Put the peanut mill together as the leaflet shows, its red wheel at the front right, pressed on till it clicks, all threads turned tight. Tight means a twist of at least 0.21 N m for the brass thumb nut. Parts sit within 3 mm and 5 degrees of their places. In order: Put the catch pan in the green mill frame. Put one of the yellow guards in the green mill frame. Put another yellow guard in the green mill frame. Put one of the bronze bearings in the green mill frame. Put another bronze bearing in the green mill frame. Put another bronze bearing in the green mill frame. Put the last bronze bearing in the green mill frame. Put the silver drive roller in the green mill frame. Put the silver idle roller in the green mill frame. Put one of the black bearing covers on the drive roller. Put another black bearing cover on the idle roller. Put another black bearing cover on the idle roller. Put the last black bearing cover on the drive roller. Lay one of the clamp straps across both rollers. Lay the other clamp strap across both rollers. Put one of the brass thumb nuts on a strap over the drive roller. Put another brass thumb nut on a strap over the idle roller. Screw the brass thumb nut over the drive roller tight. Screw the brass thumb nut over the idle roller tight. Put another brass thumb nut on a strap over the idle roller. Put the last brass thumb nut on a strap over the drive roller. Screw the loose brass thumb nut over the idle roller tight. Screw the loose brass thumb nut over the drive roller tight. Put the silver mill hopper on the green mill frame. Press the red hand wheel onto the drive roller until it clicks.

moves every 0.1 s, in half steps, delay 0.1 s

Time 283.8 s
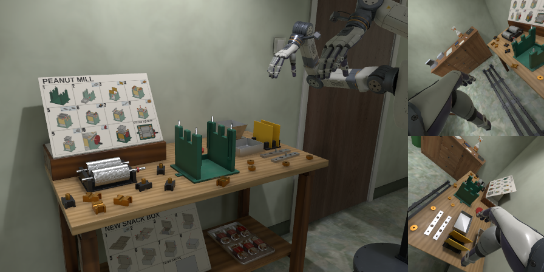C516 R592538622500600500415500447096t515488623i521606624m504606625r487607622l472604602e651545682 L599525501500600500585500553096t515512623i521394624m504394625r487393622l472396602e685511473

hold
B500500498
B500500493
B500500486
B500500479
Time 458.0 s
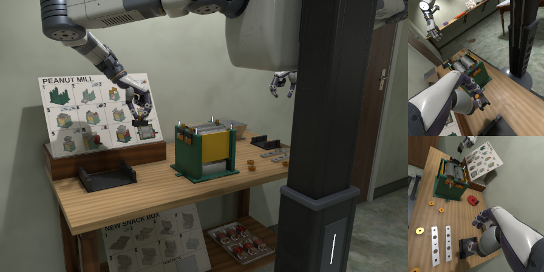C516 R586556598500600500400500504039t515520624i523573625m506573625r490541566l478539559e667472553 L453563528509597479408500461005t516463624i523443625m506442625r490457556l478458550e419490456

L613484585504426498500t501487496m500506497e500490515
L614492582504426498500t501489496i499507497m500505497e503484536
L605496573504434498500t501492497i499506498m500504498e506470552
L590498558504446500500t501493498i499505498m500503499e508464556
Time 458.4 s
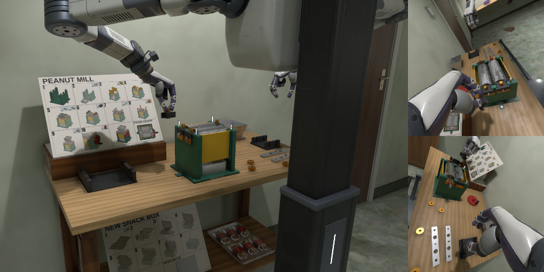C516 R586556598500600500400500504039t515520624i523573625m506573625r490541566l478539559e667472553 L473561542518597486434501425006t515463624i524443625m507442625r490457556l478458550e419488460

L573498546504456500500t501494498e511472554
L569500537502458499500t501492498i498506498e513502544
L572502533502458499500e517544532
L578504531502456499500e523588522
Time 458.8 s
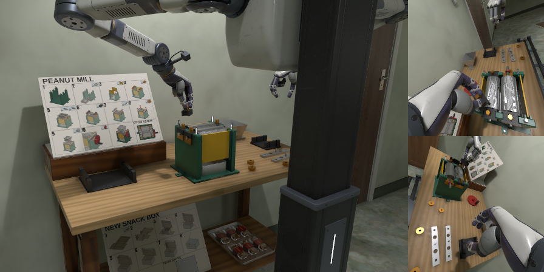C516 R586556598500600500400500504039t515520624i523573625m506573625r490541566l478539559e667472553 L488560552521597493460502409006t515464624i523443625m507442625r490457556l478458550e422483471

L579504528503452501500t501493498i499505498e535614519
L591510516503444501500t501494498i500504498e552624527
L608518502503434501500t501495499m500502499
L612524485503436501500r500500501l500500501
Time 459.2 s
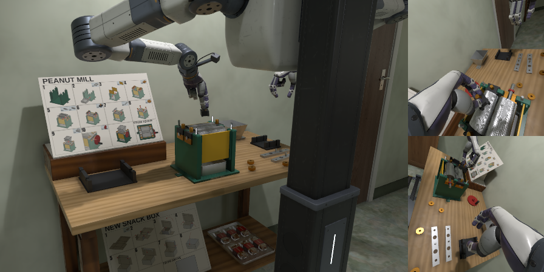C516 R586556598500600500400500504039t515520624i523573625m506573625r490541566l478539559e667472553 L505562556522598501493502400006t515464624i524443625m507442625r490457556l478458550e428503476

L604524473503442501500t501493498i499505499
L574526473503458501500
L540530482501476502500t501494498
L514526492500490500500t501495499i499504499e520518506
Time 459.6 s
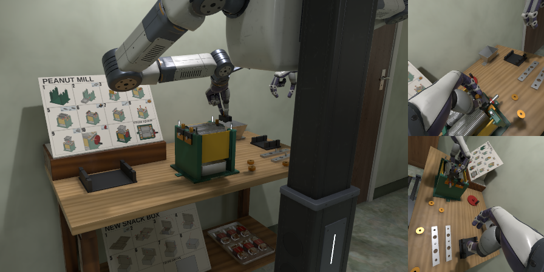C516 R586556598499600500400499504039t515520624i523573625m506573625r490541566l478539559e667472553 L523567552520597510528504404006t516464624i524443625m507442625r490457557l478458551e445523483

Lt501496499i499503499r500501500l501501500e506504504
L501504497500500500500t501497499m500501499r500501501l501501501
Lt501498499i499502499r500501502l501501502
L502500499i499501499r500501503
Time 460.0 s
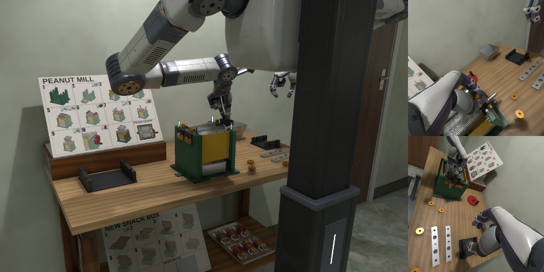C516 R586556598500600500400500504039t515520624i523573625m506573625r490541566l478539559e667472553 L524569551520597511530504405007t516465624i524443625m507442625r490458557l478459552e447526484

L500500500498500501500t501496499i499502499l501501502
L499500503496500502500t501491497i499504498m500502499r499500500
L499500503492500501500t501487496i499507498m499505498r500499498l500499499
L499500503492500501500t501486495i499508497l500499498
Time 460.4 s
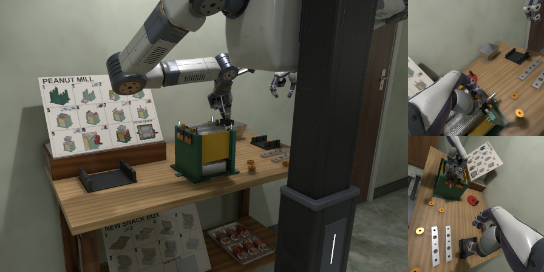C516 R586556598500600500400499504039t515520624i523573625m506573625r490541566l478539559e667472553 L524569551519598509530503405007t516464624i523443625m507442625r490458559l479460554e448526485

L499502503492500501500t501486495m499506497r500499498
L500510500r500499498l500499498
L500518500i498508497
L499524498m500506498
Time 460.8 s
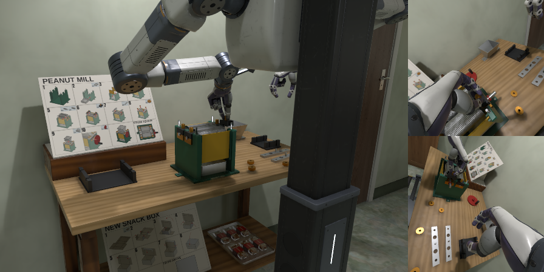C516 R586556598499600500400499504039t515520624i523573625m506573625r490541566l478539559e667472553 L524571552518598505530499405005t516463624i524444625m506442624r490457556l478458551e449526486

L497526499
L499526498
L499524498t502488496
L500514500t501493498i499505498m500504498
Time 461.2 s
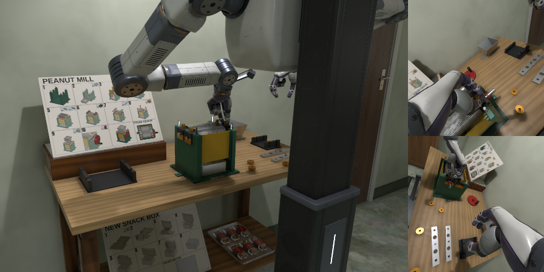C516 R586556598500600500400500504039t515520624i523573625m506573625r490541566l478539559e667472553 L524576551518598505530499405005t515463624i524444625m506442625r490457556l478458551e449527484

hold
hold
hold
R498518501500508500500i500501500m500501500 L500500500t501495498i499503499m500502499
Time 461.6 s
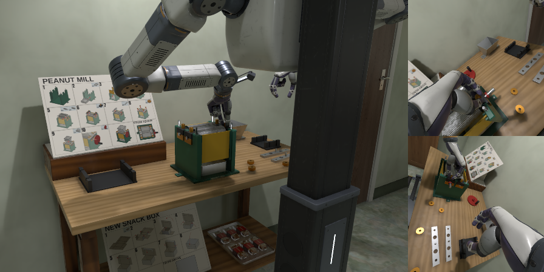C516 R586556598499600500400499504039t515520624i523573625m506573625r490541566l478539559e667472553 L524577551518598505530499405006t516464624i524444625m506442624r490457556l478458551e449528484

R497538499500518500500 L500498500t500499500i500501500m500501500
R497568499499534498500 Lt500501500i500498500m500498500
R498588501501544497500 L500496500t500503500i500496500m500496500
R496594500500546500500 L500484500i500497500e500490509
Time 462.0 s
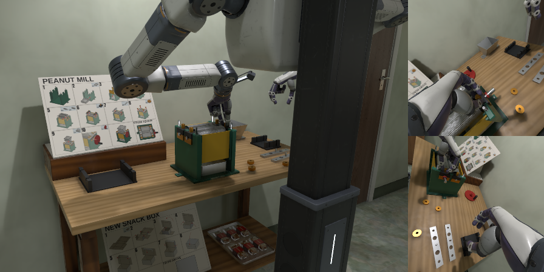C516 R585565598501600500402501520039t515520624i523574625m506574625r490541566l478539559e666475554 L524576551518598505530499405009t515465624i524442625m506441625r490457556l478458551e449528484

R496586500501544502500 L497470499t500502500e496484511
R496566500501534502500 L476462487499504503500i500499500r500501502l500501501e473474494
R497546497503524501500 L447462469500510504500t500501500i500498500r500502503l501502503e446464467
R497532499502518499500 L414468451500516504500t500501500r500503504l501502506e419448431
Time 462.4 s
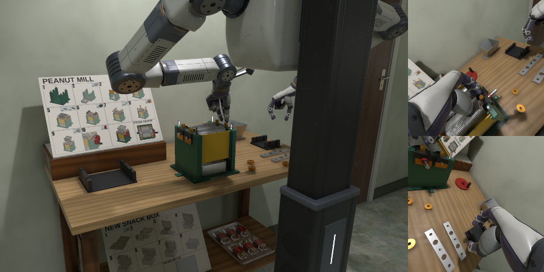C516 R585581598500600500411500546039t515520624i523574625m506574625r490541566l478539559e665485555 L521571550517598504529499404014t515468624i524440625m506438624r490458557l478459551e447525484

R497530499500516500500 L392478437500522504500m501499500r500501506l500501503e408436403
R496548500499524498500 L380484429498524505500m501499501r500501505l500500502e409426381
R496572500499536498500 L380486429498524505500i500499501r500500504l500500502e420420372
R496592500500546500500 L386484433498524505500t500501500e439416370
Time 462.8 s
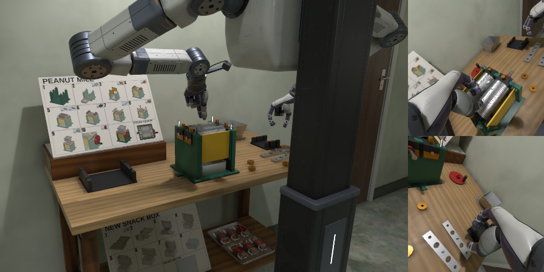C516 R584590597500600500419501558039t515520624i523574625m506574625r490541566l478539559e664491554 L499566537514599502514500401016t515468624i524438625m507437625r490460564l478460556e430513467

R496600502502550499500 L391484438499522507500r500500502e456418373
R498586501502542499500 L408486447500518504500l500500502e474430393
R500562500502532499500 L430490457499514503500e486446421
R501534502502518499500 L448494468499510503500e494460443
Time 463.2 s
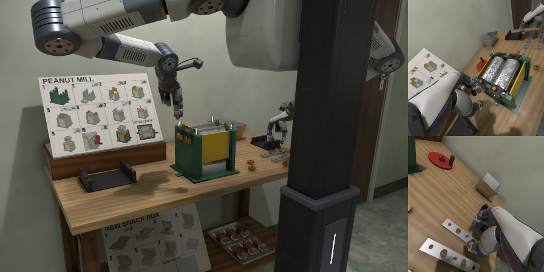C516 R583607598500600500440500580039t515520624i523574625m506574625r490541566l478539559e660513546 L479563526510599500500500400017t515469624i524437626m507437625r490460566l478460558e420497442

L461496478501508502500l501501501
L466496483501506502500
L465496481499508503500
L448494468499510503500
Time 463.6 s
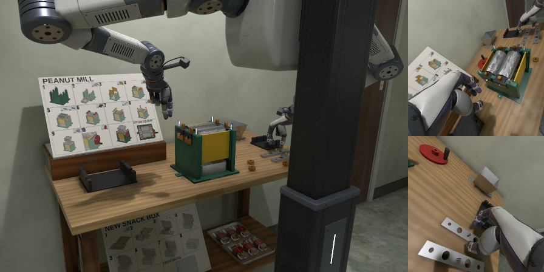C516 R584610598500600500444500583039t515520624i523574625m506574625r490541566l478539559e658519542 L470562521509600500495500400017t515469624i524437626m507437625r490460566l479461560e419491432

L425490455500514504500
L404488442500518504500
L392486437502522505500
L387486435502524505500
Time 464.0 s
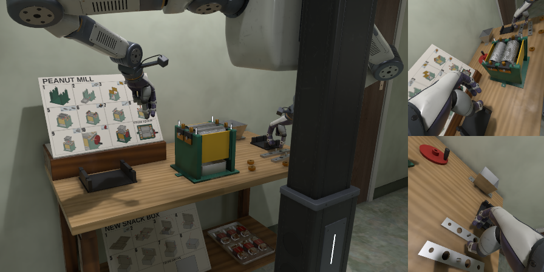C516 R583610598500600500444500583039t515520624i523574625m506574625r490541566l478539559e659519542 L455560512506600499484499401017t515469624i524437626m507437625r490460566l479461560e421483419

L387484435501524506500
L393484439500522504500
L404488442502520504500
L421490452502518504500
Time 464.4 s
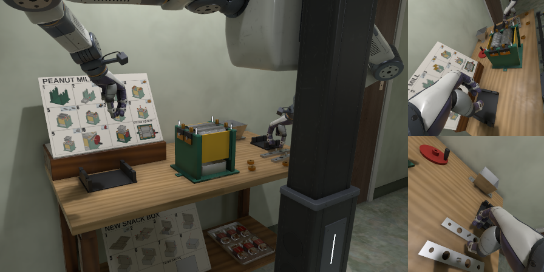C516 R583610598500600500444500583039t515520624i523574625m506574625r490541566l478539559e659519542 L432557499502600499469500405017t515469624i524437626m507437625r490460566l479461560e427477404

L442492465502514504500
L467496480
hold
hold
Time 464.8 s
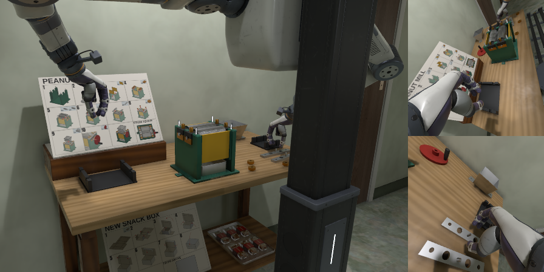C516 R583610598500600500444500583039t515520624i523574625m506574625r490541566l478539559e658519542 L422556493500600500462501407017t515469624i524437626m507437625r490460566l479461560e429475399

hold
R500510500
R499522503
R499534503
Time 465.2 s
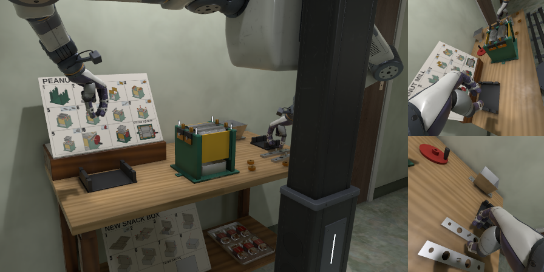C516 R583611598500600500444500583039t515520624i523574625m506574625r490541566l478539559e658519542 L422556493500600500462500407017t515469624i524437626m507437625r490460566l479461560e429475399

R501538502
R502536499
R500528500
R500514500
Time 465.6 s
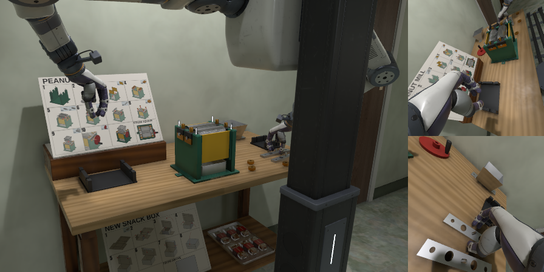C516 R584618598500600500444500583039t515520624i523574625m506574625r490541566l478539559e655524541 L422556493500600500462500407017t515469624i524437626m507437625r490460566l479461560e429475399

R500506500
hold
R500502500t500505500i500496500m500495500
hold
Ri500496500m500495500
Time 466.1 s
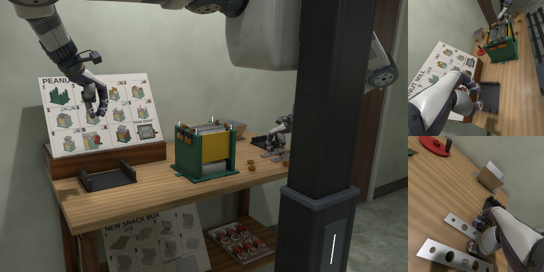C516 R583619598500600500444500583038t515520624i523573625m506574625r490541566l478539559e655525540 L422556493500600500462500407017t515469624i524437626m507437625r490460566l479461560e429475399

Rt500505500i500496500m500495500
Ri500496500m500495500
Rt500505500i500496500m500495500
Rt500505500i500496500m500495500
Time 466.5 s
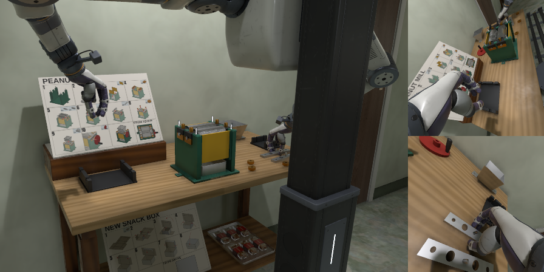C516 R584619598500600500444500583029t515524625i523568625m506567625r490541566l478539559e655525541 L422556493500600500462500407017t515469624i524437626m507437625r490460566l479461560e429475399

Rt500506500i500496500m500501500
Rt500507500i500496500
Rt500503499i501500500m500499499
Rt501509498i500497499m500495499r500500499
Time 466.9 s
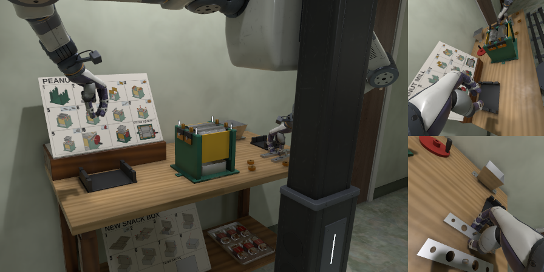C516 R584619598501600500444500583024t515526625i524564626m506566625r490541566l478539559e655525541 L422556492500600500462500407017t515469624i524437626m507437625r490460566l479461560e429475399

Rt501515496i499494498m500492498r500500497l501500498
R501500502t502520494i498491497m500491497
R500488500r500500497l501501497
R499472503r500500497e513480509
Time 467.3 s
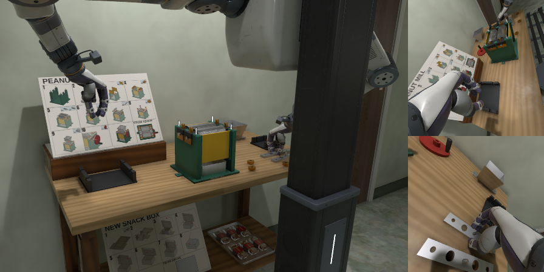C516 R584619598501600500444500583021t515527624i523564625m507563625r490540563l479540557e655524541 L422556493500600500462500407017t515469624i524437626m507437625r490460566l479461560e429475399

R498460501t501518495m499491497l501500498e517472512
R500460500r500500497l500500498e516472510
R499474498l500500498e509482505
Re503492503
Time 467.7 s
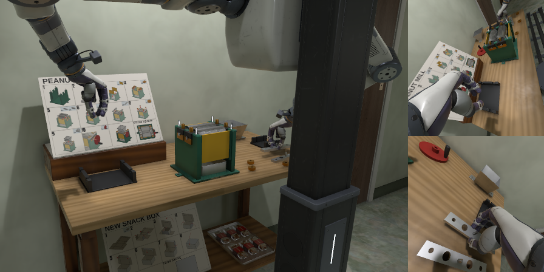C516 R583612598500600500444500583021t515527624i523564625m506563625r490540560l479540555e657520542 L422556493500600500462500407017t515469624i524437626m507437625r490460566l479461560e429475399

Rr500501497l500501498
L500500500
hold
R497492497500496500500m500491496r500501498l500501498
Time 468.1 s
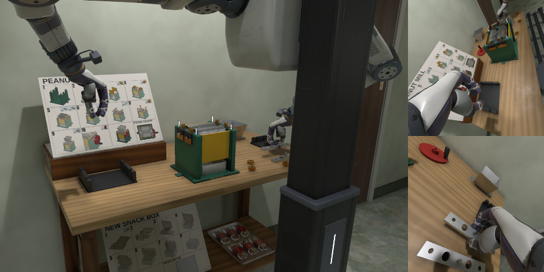C516 R583612598500600500444500583021t515527624i523564625m506563625r490541557l478541552e658519543 L422556493500600500462500407017t515469624i524437626m507437625r490460566l479461560e429475399

R488478492500488500500
R473454488500474500500
R458432480500458500500
R445416470500444500500
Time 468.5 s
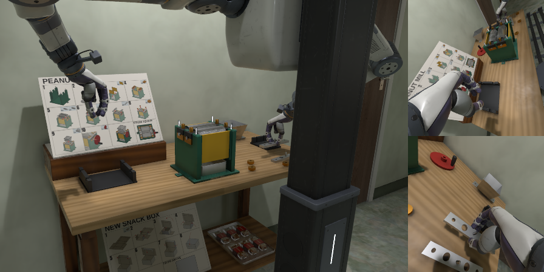C516 R580606596501600500434500576021t515527624i523563625m507563625r490542556l478542551e659516545 L422556493500600500462500407017t515469624i524437626m507437625r490460566l479461560e429475399

R431406459500434500500
R417406452500430500500
R406414443501430502500
R408430443501436502500
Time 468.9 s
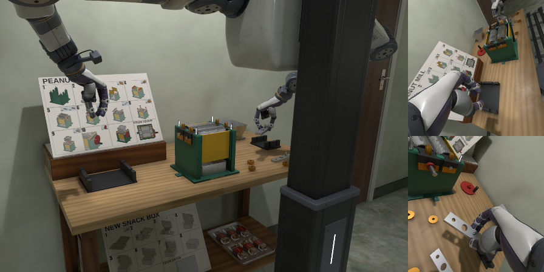C516 R565588588501600501408500540021t515527624i523563625m507563625r490542556l478542551e658503556 L422556493500600500462500407017t515469624i524437626m507437625r490460566l479461560e429475399

R416444446500444500500
R434460455500456500500
R448470467498466501500
R461480476498476501500
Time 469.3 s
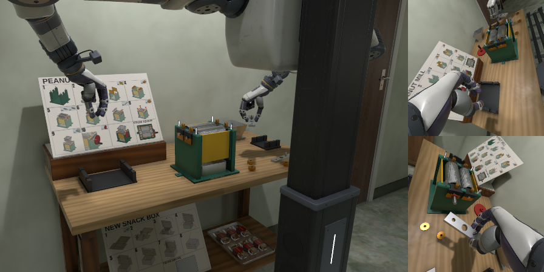C516 R550578578500600502400500505021t515527624i523563625m507563625r490542556l478542551e651504562 L422556493500600500462500407017t515469624i524437626m507437625r490460566l479461560e429475399

R464482479500480500500
R462480473501478502500
R456478470500472500500
R438472460500464500500
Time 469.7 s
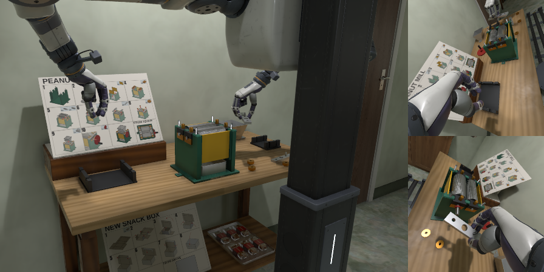C516 R541573573499600502401500487021t515527625i523563625m507563625r490542556l478542551e644509566 L422556493500600500462500407017t515469624i524437626m507437625r490460566l479461560e429475399

R417464447500452500500
R409464440501446502500
R416472441500448500500
R437492452500460500500
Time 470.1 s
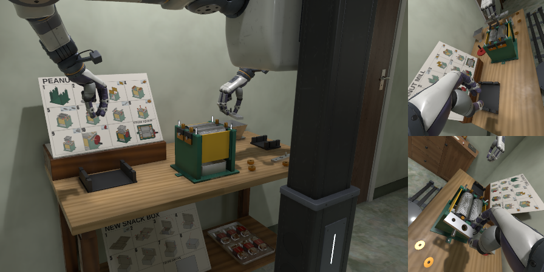C516 R526567563498600502410499457021t515527624i523563625m507563625r490542556l478542551e632514571 L422556493500600500462500407017t515469624i524437626m507437625r490460566l479461560e429475399

R463512471500478500500
R487520486500490500500
R498514496
hold
